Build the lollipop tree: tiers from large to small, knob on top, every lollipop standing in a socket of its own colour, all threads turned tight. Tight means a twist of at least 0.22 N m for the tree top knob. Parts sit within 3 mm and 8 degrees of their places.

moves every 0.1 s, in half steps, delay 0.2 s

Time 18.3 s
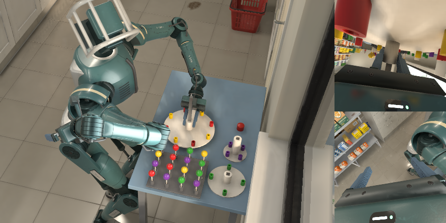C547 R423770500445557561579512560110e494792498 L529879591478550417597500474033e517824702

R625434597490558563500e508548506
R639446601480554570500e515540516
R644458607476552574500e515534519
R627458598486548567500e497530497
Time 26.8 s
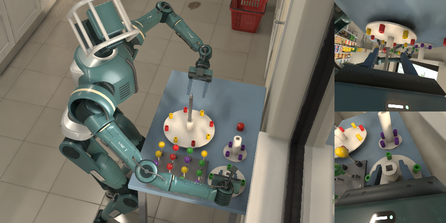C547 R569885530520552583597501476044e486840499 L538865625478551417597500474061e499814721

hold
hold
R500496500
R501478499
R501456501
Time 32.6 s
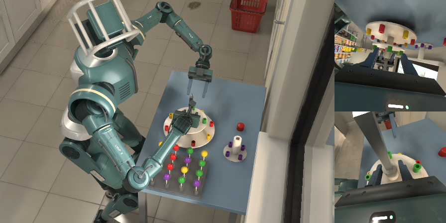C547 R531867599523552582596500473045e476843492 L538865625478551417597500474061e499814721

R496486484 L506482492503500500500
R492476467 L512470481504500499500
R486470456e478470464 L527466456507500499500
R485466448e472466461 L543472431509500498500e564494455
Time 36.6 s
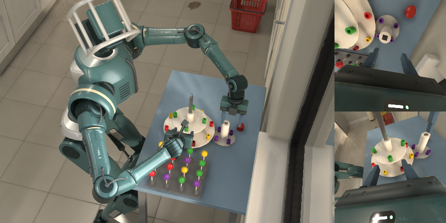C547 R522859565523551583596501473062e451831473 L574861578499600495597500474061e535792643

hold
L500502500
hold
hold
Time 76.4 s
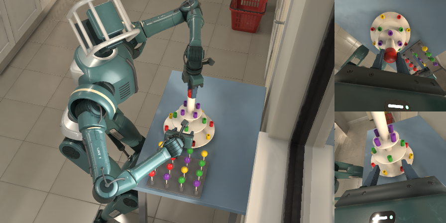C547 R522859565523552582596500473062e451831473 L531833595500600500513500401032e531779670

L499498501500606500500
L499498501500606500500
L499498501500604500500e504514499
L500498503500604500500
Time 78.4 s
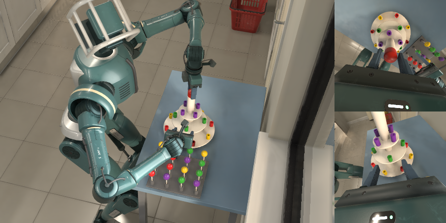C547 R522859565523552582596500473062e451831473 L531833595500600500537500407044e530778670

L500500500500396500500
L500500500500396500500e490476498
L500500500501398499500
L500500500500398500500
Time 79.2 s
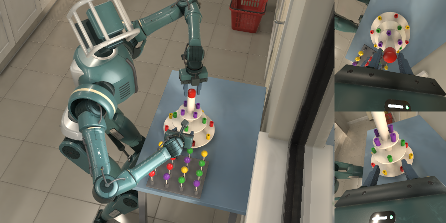C547 R522859565523552582596500473062e451831473 L531833595499600500593501538044e526768669

L500500500500396500500
L500500500500396500500e482470492
L500500500500398500500
L500498500500398500500
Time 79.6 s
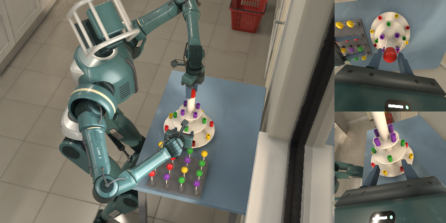C547 R522859565523552582596500473062e451831473 L531833595500600500538501593044e523762668

L500500500500410500491
L500500500500484500500
L500500500500562500491
L500500500500596500491e515522505
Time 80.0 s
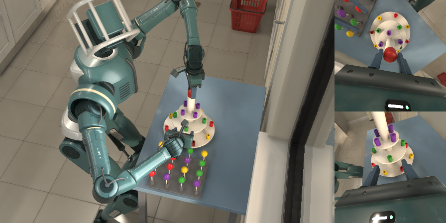C547 R522859565523552582596500473062e451831473 L531833595500600500489500599035e520759667

L500500500500604500500
L500500500500606500500
L500500500500604500491
L500500500500606500500e511522503
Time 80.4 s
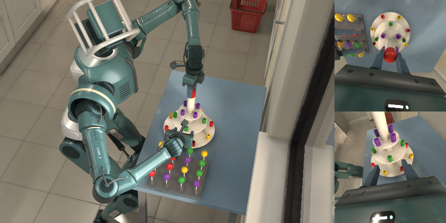C547 R522859565523552582596500473062e451830473 L531833595499600500560501580033e524764669

L500500500500606500500
L500500500500604500500
L500500500500606500500
L500500500500604500500e508518503
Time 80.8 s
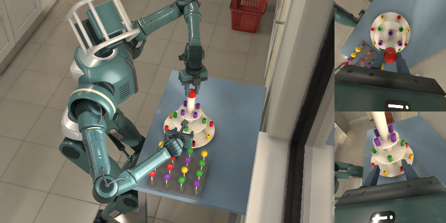C547 R522859565523552582596500473062e451831473 L531833595500600500599500512033e527770669

L500500500500604500500
L500500500500604500500
L500500500499604501500
L500500500499606501500e507520502
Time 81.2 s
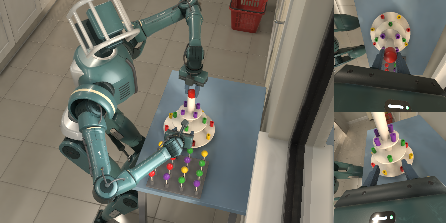C547 R522859565523552582596500473062e451831473 L531833595500600500579500439033e529775670

L500500500500604500500
L500500500500606500500
L500500500500598500500
L499500501500560500500e503506503
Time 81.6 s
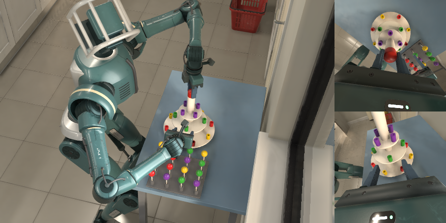C547 R522859565523552582596500473062e451831473 L531833595500600500510500401033e531780670

hold
hold
hold
L499500501499544501500
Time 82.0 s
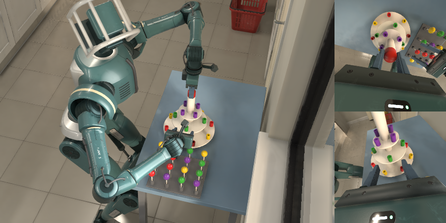C547 R522859565523552582596500473062e451830473 L531833595500600500484500401033e531780670

L499500501499588501500
L500500503500600500500e504516502
L500500503500602500500
L500500503500606500500
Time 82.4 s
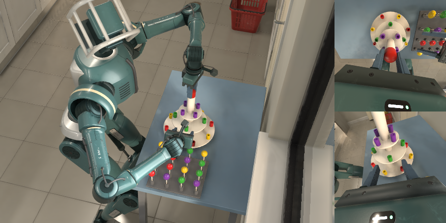C547 R522859565523552582596500473062e451831473 L531833595500600500438500421033e532783670

L501500501501600501500e504512499
L501500501501562501500
L501500501500524500500
hold
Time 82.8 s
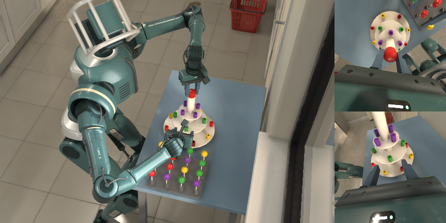C547 R522859565523552582596500473062e451830473 L531833595499600500404499473033e533786669

hold
R500476497 L501500501500504500511
R499450493 L501496501500504500512
R495430477 L501480501
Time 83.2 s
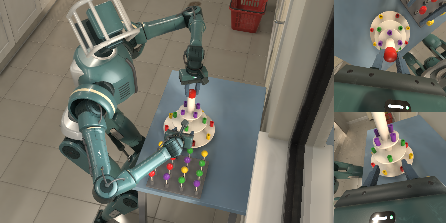C547 R522857565523552583596501473062e451830472 L531833595499600500403499475032e533786670

R492424464 L501458501
R488436457 L500436503497498497500
R486458458 L500418508495494494500
R489488470 L493428531492486494500
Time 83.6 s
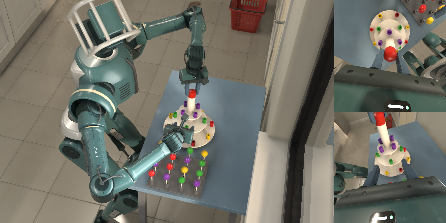C547 R521842557523552582596501473062e447823469 L531829595499600499403499475037e533784669

R497510481 L491456555489478494500
R500510494 L487462572486474494500
L484462580483470494500e455496599
R500500500 L484464580480468493500e446502601
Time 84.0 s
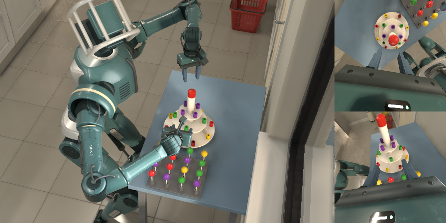C547 R520841553523552582596501473062e443821468 L529816606505599491408502461044e527780683

L485466579480468493500e442510597
L484470577482470495500
L484470580480470496500
L484474580480472499500
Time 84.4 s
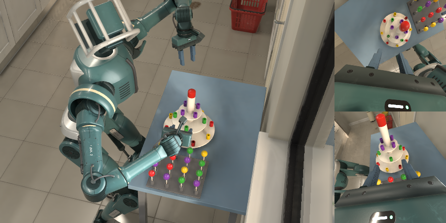C547 R520841553523552583596501473062e443821468 L526808623514597479420498440044e514782705

L484478583480472499500
L485490576483476499500
L487502563486482499500
L491514541490488501500
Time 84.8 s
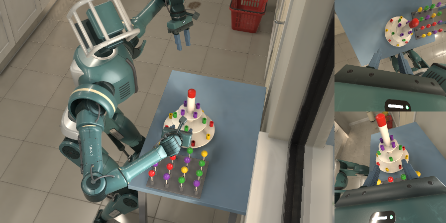C547 R520841553523552582596501473062e443821468 L522804641521592468434489426044e497791721

L496518520494492500500
L500514506
L501506501
hold
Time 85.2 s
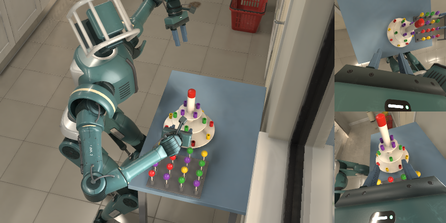C547 R520842553523552582596501473062e443821468 L521807647524590464439485422044e488796726

hold
hold
B499503498
B497509496
B495515493
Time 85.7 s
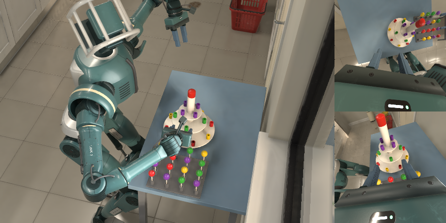C547 R520842553523552582596501473062e443821469 L521807647523591465439486422044e488796727

B494521490
B493526487
B492530486
B491532485
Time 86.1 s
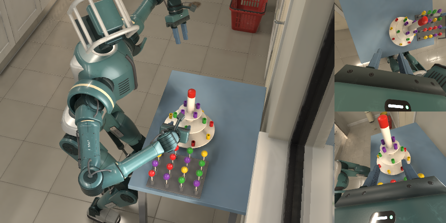C547 R518842559525552582595501470062e439821477 L522807653522591464436486424044e491796734

B490534483
B490534483
B491534484
B491532484
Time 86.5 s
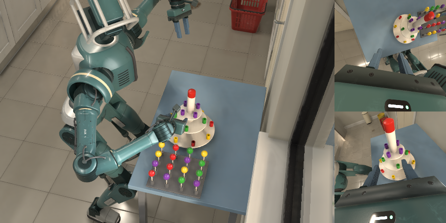C547 R515841571530552580594501465062e432821493 L524807664521591463433486427044e497796746

L500500500 B492530485
B493525488
B494521490
B495515493
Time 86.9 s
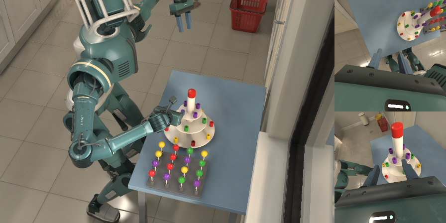C547 R513841581533552579592501461062e427821507 L526807674519591462430485431044e503796757

B497509495
hold
hold
hold
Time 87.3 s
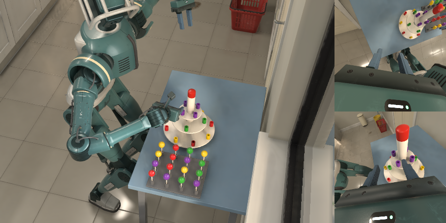C547 R512841584534552578591501459062e425821512 L527807677518591462428485432044e506796761

hold
R500500500500500500479
R497496494494498500500
R493494487486498499500
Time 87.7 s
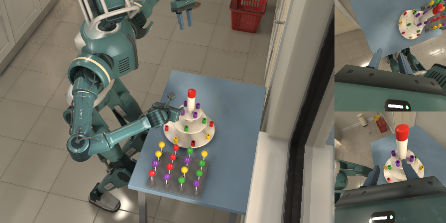C547 R512841584534552578591501460058e425821511 L527807677518591462429485432044e505796761

R488506478476496498500
R483520472470492497500
R482528468468490497500
R483532470466490499500
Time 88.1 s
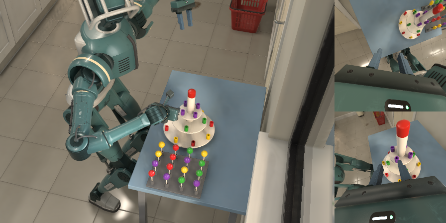C547 R510843580532563570593493464041e424818511 L527807677518591462428485432044e505796761

R484532471465488500500
R486530472466488501500
R486530472466488501500
R484530474467488500500
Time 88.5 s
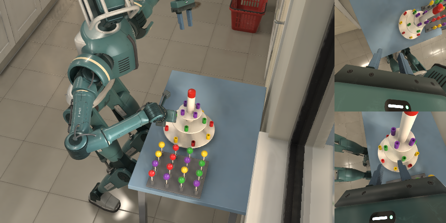C547 R506850573527580554596484475041e424817511 L527807677518591462428485432044e505796761

R484528474469486501500
R486528472467486503500
R486530472466486504500
R486530472467486506500
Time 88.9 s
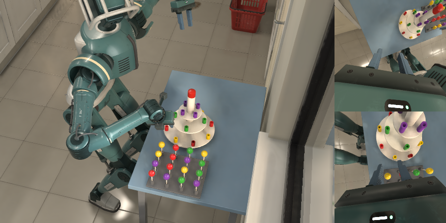C547 R503856567522591535598481490041e426817511 L527807677518591462428486432044e505796761

R486530472467486506500
R484530474469484507500
R487532477471486507500
R492534483476488506500
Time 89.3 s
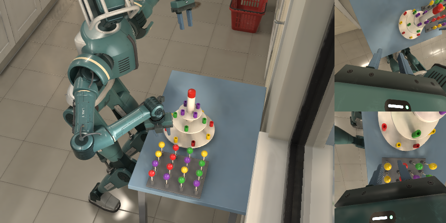C547 R499863560515598514599484506041e430818511 L527807677518591462428486432044e506796761

R498540489483492505500
R502546496491496502500
R504542499496498501500
R504530502
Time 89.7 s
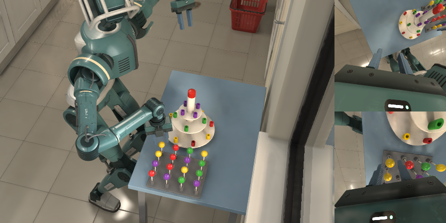C547 R499871558511599501598489514041e433821512 L527807677518591462428485432044e505796761

R501516501
hold
hold
hold
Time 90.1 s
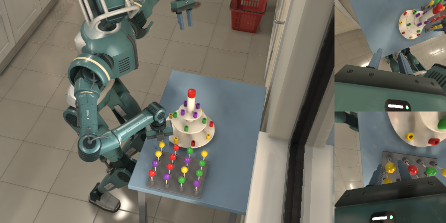C547 R499876558511599501598489515041e433823512 L527807677518591462428485432044e505796761

R500500500500500500460
hold
hold
hold
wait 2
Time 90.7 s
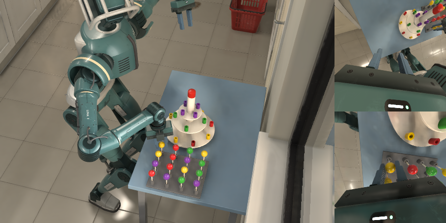C547 R499876558511599501598490515027e433823512 L527807677518591462428485432044e505796761

R500488500
R500468500
R501454501500494500500
R504450504500484500500
